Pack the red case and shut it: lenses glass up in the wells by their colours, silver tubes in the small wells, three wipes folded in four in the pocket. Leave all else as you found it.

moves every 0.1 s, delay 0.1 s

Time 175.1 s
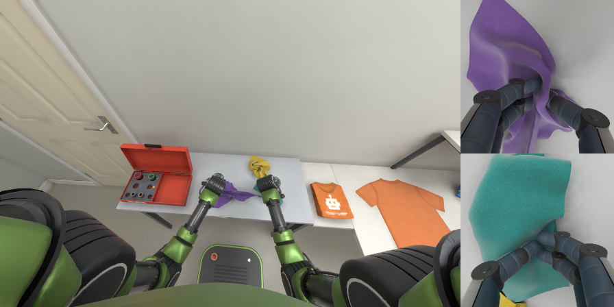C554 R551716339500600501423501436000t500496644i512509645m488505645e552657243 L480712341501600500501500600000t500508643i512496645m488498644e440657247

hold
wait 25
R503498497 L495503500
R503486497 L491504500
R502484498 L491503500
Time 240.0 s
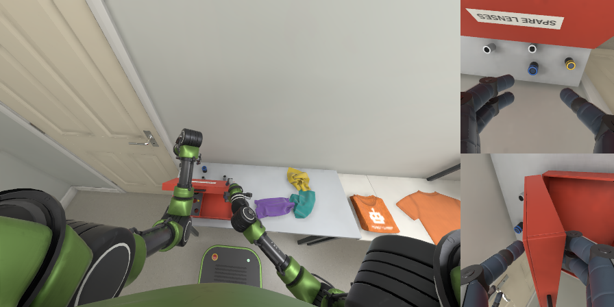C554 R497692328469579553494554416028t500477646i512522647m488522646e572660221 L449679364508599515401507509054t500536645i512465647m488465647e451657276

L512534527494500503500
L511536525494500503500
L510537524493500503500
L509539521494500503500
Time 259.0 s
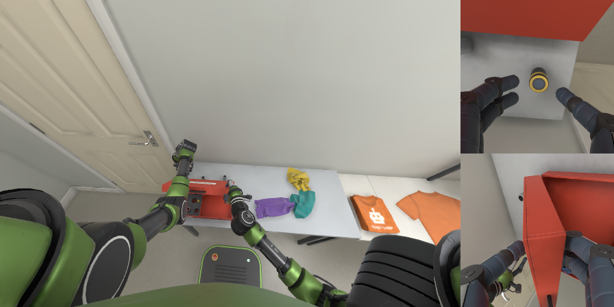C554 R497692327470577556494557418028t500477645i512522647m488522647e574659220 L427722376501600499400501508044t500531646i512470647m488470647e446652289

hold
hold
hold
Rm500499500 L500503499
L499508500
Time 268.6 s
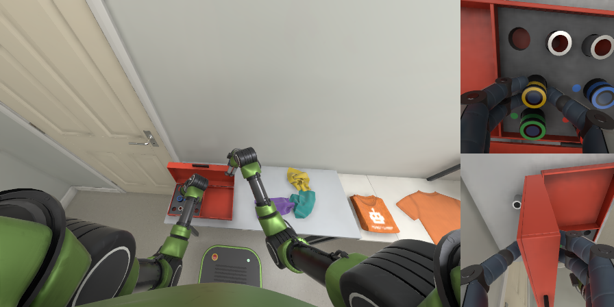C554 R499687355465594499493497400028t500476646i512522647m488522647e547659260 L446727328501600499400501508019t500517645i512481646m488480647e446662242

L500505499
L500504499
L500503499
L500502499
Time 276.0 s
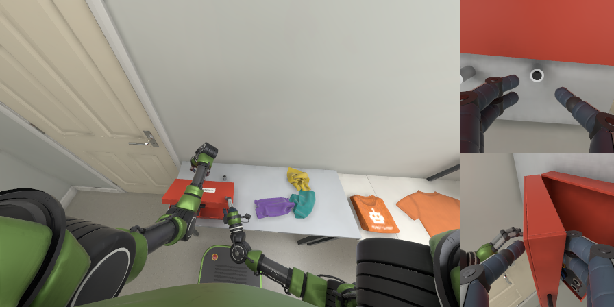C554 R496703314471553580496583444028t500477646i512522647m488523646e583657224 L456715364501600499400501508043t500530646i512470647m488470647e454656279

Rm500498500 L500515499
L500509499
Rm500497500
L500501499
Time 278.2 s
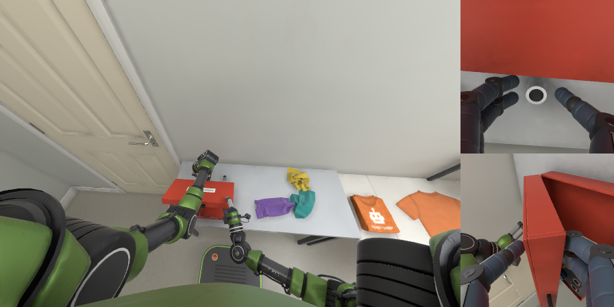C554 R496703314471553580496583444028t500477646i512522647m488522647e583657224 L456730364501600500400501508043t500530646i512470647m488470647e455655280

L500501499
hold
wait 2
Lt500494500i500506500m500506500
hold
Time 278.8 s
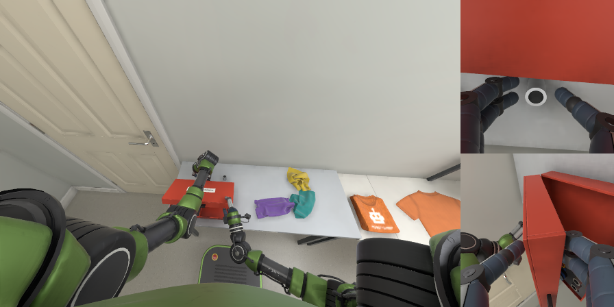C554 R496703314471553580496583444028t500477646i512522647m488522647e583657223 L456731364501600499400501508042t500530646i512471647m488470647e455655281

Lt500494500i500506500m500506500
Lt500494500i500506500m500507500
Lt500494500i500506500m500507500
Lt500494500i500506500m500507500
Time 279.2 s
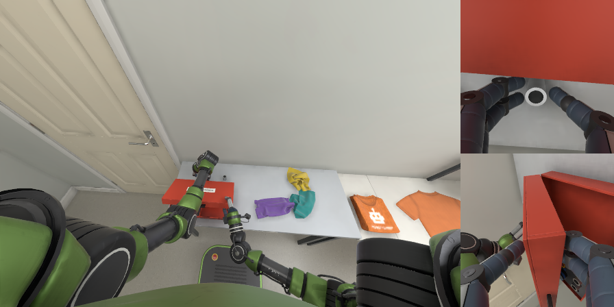C554 R496703314471553580496583444028t500477646i512522647m488522647e583657223 L456731364501600499400501508024t500521646i512479647m488480647e455655281

Lt500494499i500506499m500507499
Lt500494499i500506499m500507499
Lt500499500i500502500m500502500
Lt500494498i500504499m500505498
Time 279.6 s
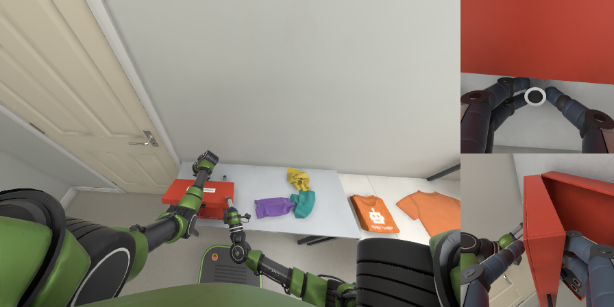C554 R496703314471553580496583444028t500477646i512522647m488522647e583657223 L456731364501600499400501508016t500517646i512483647m488484647e455655281

Lt500488495i500508497m500509496
Lt500483493i500512496m500512495
Lt500485493
Lt500486494i500512496
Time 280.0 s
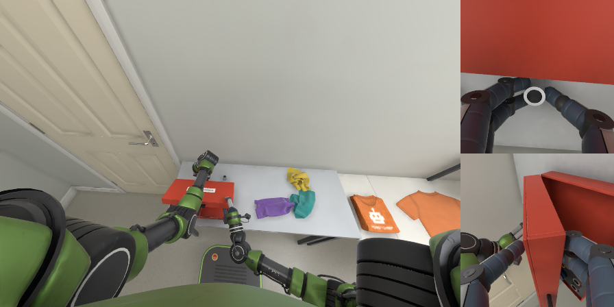C554 R496703314471553580496583444028t500477646i512522647m488522647e583657223 L456731364501600499400501508013t500515645i512484647m488485647e455655281

Li500512495
Li500513495m500512496
hold
hold
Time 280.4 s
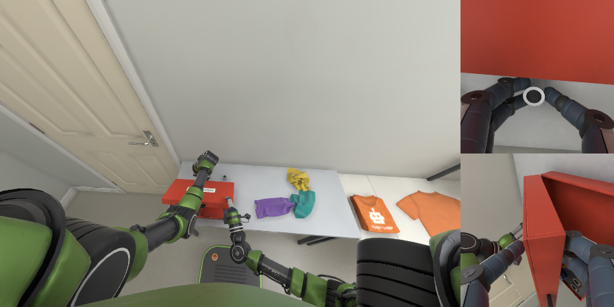C554 R496703314471553580496583444028t500477646i512522647m488522647e583657223 L456731364501600499400501508013t500515645i512484647m488485647e455655281

hold
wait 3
L500494499
L500488499
L500480499
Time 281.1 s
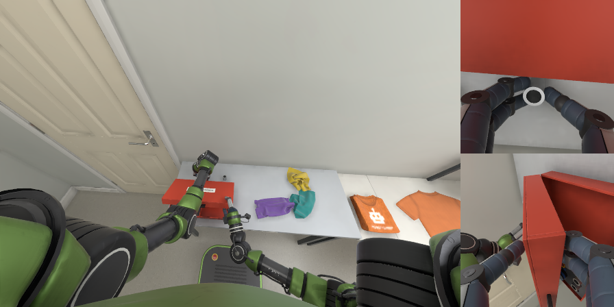C554 R496703314471553580496583444028t500477646i512522647m488522647e583657223 L456729364501600500400501508013t500515645i512484647m488485647e455656280

L500474499
L499468500
L499464501
L499463501
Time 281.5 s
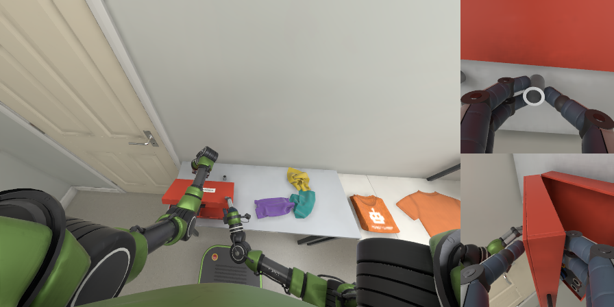C554 R496703314471553580496583444028t500477646i512522647m488522647e583657223 L456719364501600500400501508013t500515645i512484647m488485647e454656279

L500463501
L499463499
L497462498
L495462497502500499500
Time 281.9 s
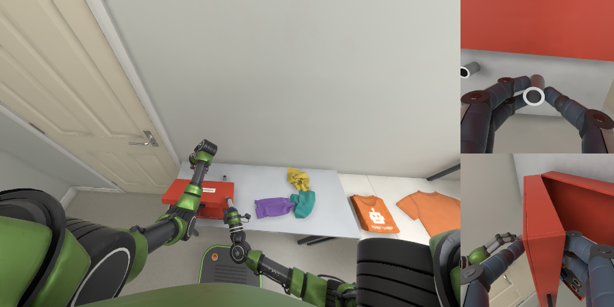C554 R496703314471553580496583444028t500477646i512522647m488522647e583657223 L456705365501600500400501508013t500515645i512484647m488485647e454656279

R500498499 L493463496504500498500
R500497500498500500500 L491464495506500497500
R500495501497500500500 L490464493508500497500
R500494503496501500500 L489465492509500496500
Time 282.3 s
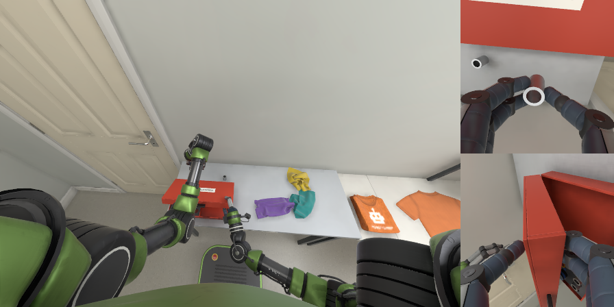C554 R496702314471554579496582442028t500477646i512522647m488522647e584657223 L453692363504600507400503508013t500515645i512484647m488485647e452657276

R500492505495501500500 L488465491510500496500
R500491506494500500500 L486466490510500496500t500488495m500512495
R501490507493500501500 L486466490510500495500
R501490508492500501500 L486466490510500495500
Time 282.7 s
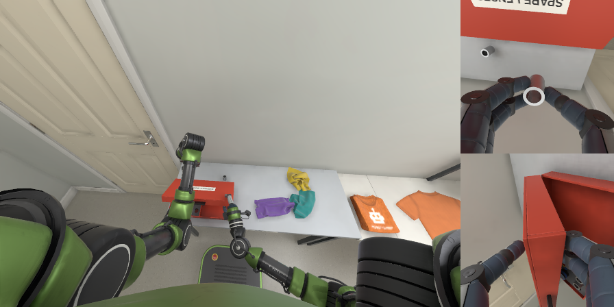C554 R496700316471559575496578438028t500477646i512522647m488522647e583657222 L449681361509598518401507509013t500515645i512484647m488485647e451659272

R501489509491500501500 L486467489510500495500
R501489511490500501500 L484470485510500496500
R501488512490500501500 L483474480509500496500
R501488513489500500500 L482480475
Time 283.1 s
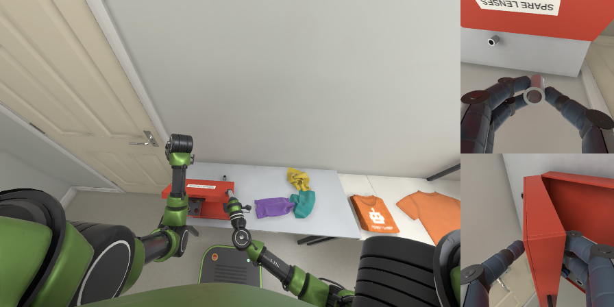C554 R496697320470567568495570429028t500477646i512522647m488522646e581657220 L444670357514594530401512510013t500515645i512484647m488485646e448660267

R501488513489500500500 L481485472
R501489514489500501500 L481492469499500501500
R501489514489500501500 L482497468
R501490515489500501500 L483500467498500501500
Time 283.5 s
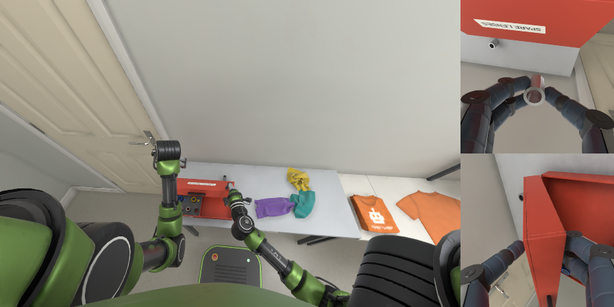C553 R497688333469575558495560420028t500477646i512522647m488521646e578653227 L438660354515593533401513510013t500515645i512484646m488485646e448656266

R501490515489500501500 L483501466498500501500
R501491515489501501500 L483502466
R501491515490501501500m500499500 L483502466498500501500
R501493515490500500500 L483503467
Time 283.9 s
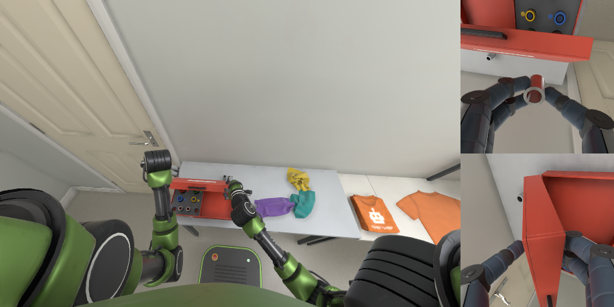C554 R497690332469583546493547412027t500477646i512522647m488521646e568661224 L430666334515594530401512510013t500515645i512484647m488485646e447662247

R501493514490500500500 L483504467498500501500
R501494514490500501500 L484509468498500501500t500488496i500513495
R502495513491500501500 L485514471496499502500
R502496511492500501500 L486521476494500503500
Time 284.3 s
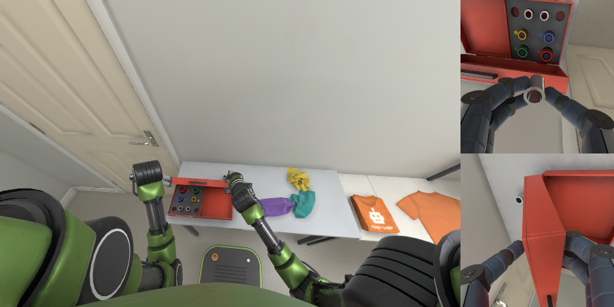C554 R497689336468587537493537407028t500477646i512522647m488521646e563662229 L425668325514595528401512510013t500515645i512484646m488486646e448662239

R501496510493500500500m500499500 L488526481491500505500
R501496509494500500500 L491531487489500505500
R501497508495500500500 L494534492489500505500
R501498506496500500500 L495535494490500505500
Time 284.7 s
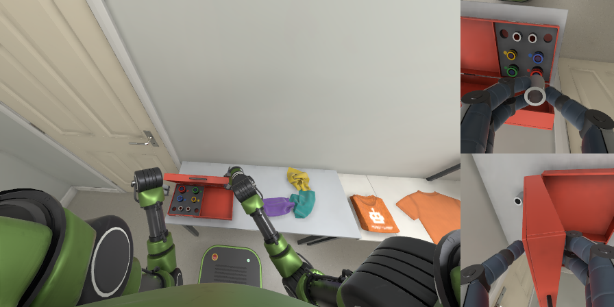C553 R498682348468590528494528404028t500477646i512522647m488521647e559657243 L421674325508598516401507508013t500516645i512484646m488486646e452656239

R501499503497500500500m500500499 L495535495490500505500
R500499501 L496535495490500505500
L497535496491500505500
Rm500500501 L498536497493500503500
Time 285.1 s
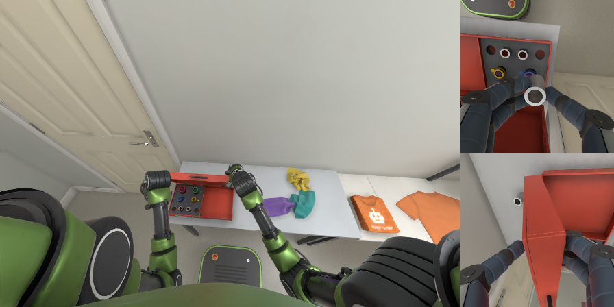C554 R498687341468591526493526404028t500477646i512522647m488522646e557662237 L419691316503600505400503508013t500516645i512484646m488486646e450661231

L498536497496500502500
L499536498
L499536498
L500536498
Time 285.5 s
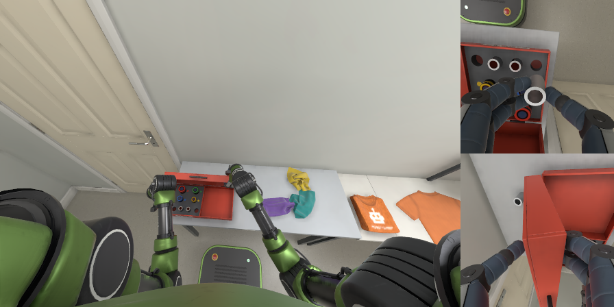C554 R498687341468591526493526404028t500477646i512522647m488522647e557662237 L418706316501600499400501508013t500516645i512484646m488486646e450661230

R501499499 L500536498
L501532498
L501528499
L501521499
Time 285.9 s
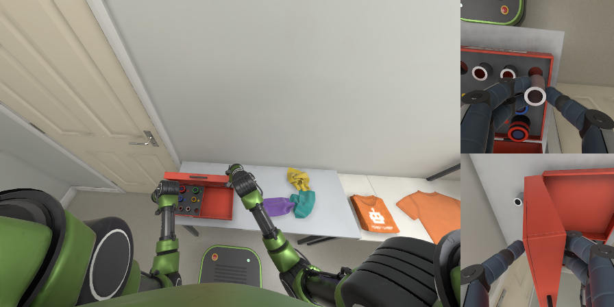C554 R498687342468591526493526404028t500477646i512522647m488522647e557662238 L418719316501600499400501508013t500516645i512485646m488486646e450661229

Rm500500499 L500514499t500486495i500513495m500510497
L500507499
hold
hold
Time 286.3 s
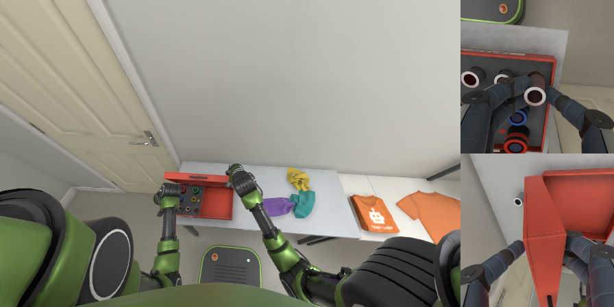C554 R498687342468591526493526404028t500477646i512522647m488522646e557662237 L418723316501600500400501508013t500516645i512484646m488486647e450661229

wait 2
Rm500499500 L501500499
L501501499
L501502499
L501503499
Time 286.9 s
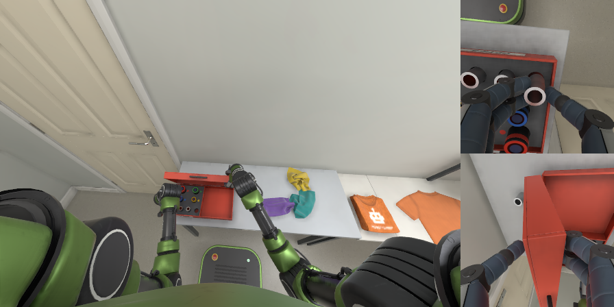C554 R498687342468591526493526404028t500477646i512522647m488522646e557662237 L418723316501600500400501508013t500516645i512484646m488486647e450661229

L501503499
L501504499
L501504499
L501505499
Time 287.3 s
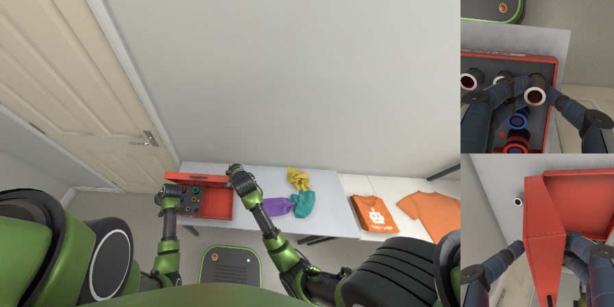C554 R498687342468591526493526404028t500477646i512522647m488522646e557662237 L418725316501600500400501508013t500516645i512484646m488486647e450661230

L500504499
L500503499
L500502499
hold
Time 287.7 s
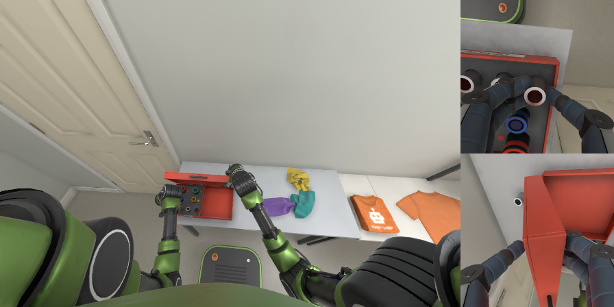C554 R498687342468591526493526404028t500477646i512522647m488522646e557662237 L418726316501600500400501508013t500516645i512484646m488486647e450661230

hold
L500500499
hold
Rm500499501
hold
Lt500490496i500510496m500508497
Lt500497499i500503499m500503499
Rm500500499 Lt500501500i500499500m500499500
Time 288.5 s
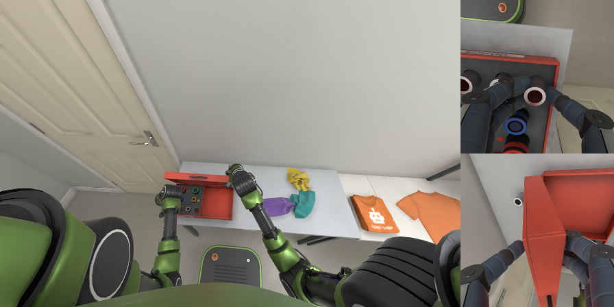C554 R498687342468591526493526404028t500477646i512522647m488522647e557662237 L418727316501600500400501508014t500516645i512484646m488486647e450661230

Lt500502500i500498500m500498500
Lt500503500i500497500m500497500
Lt500504500i500496500m500496500
Lt500505500i500495500m500494500
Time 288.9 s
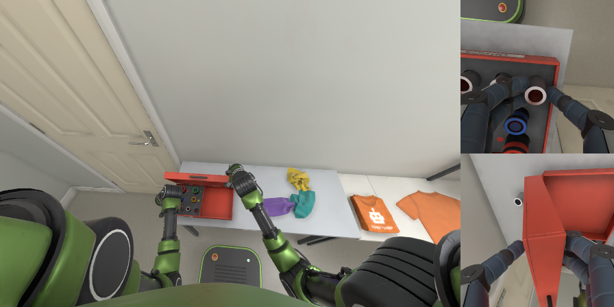C554 R498687342468591526493526404028t500477646i512522647m488522647e557662237 L418727316501600500400501508021t500520646i512481647m488482647e450661230

Lt500503500i500497500
Li500499500m500497500
Lm500499500
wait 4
L501494499
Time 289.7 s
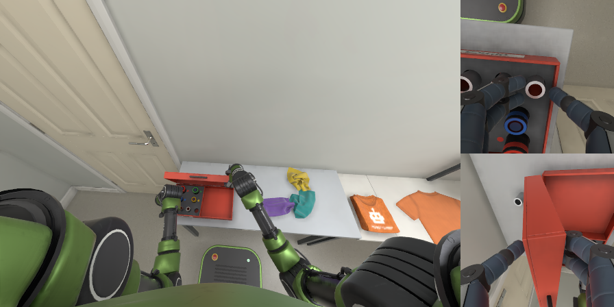C554 R498687342468591526493526404028t500477646i512522647m488522647e557662237 L418727316501600500400501508028t500523646i512478647m488478647e450661230

L501487498
L501478498
L500471499
L500465500
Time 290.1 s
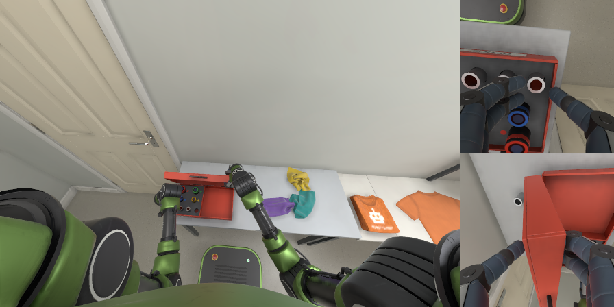C554 R498687342468591526493526404028t500477646i512522647m488522647e557662237 L418720315501600500400501508028t500523646i512478647m488478647e450661229

L500461500
L500460500
L501459499
L503459500
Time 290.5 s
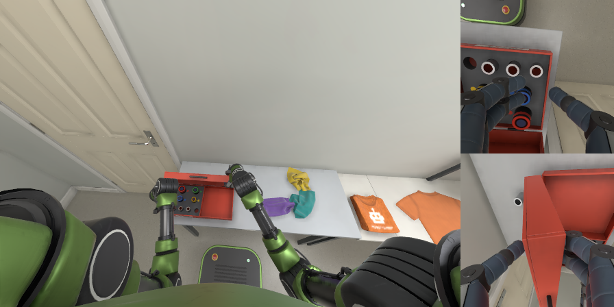C554 R498687342468591526493526404028t500477646i512522647m488522647e557662238 L418706316501600500400501508028t500523646i512478647m488478647e450661230

L505459501501500499500
L507460502504500498500
L509460502508500497500
L511461503509500496500
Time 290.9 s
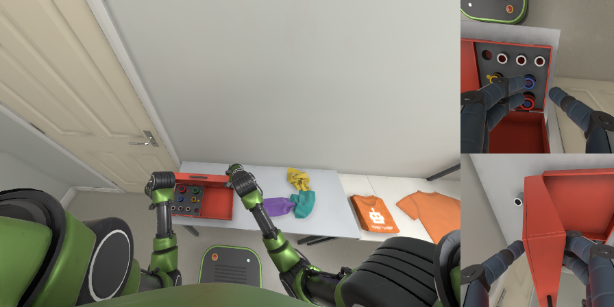C554 R498687342468591526493526404028t500477646i512522647m488522647e557662237 L420692317503600505400502508028t500523646i512478647m488478647e449661231

L513461503510500495500
R500499498 L515463506510500495500
R500500498501500500500 L518465508510500495500
R500500496502500500500 L521471513509500495500
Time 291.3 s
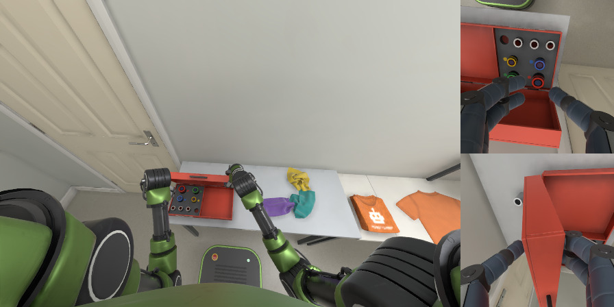C553 R498682349468591526494526404028t500477646i512522647m488522647e558657245 L426673326508598517401507508028t500523646i512478647m488478647e450656239

R500501493504500500500 L525476517507500496500
R500501490505500500500 L528484522505500496500
R499502488507500500500 L529491525503500497500
R500502487508500499500 L529498526502500497500
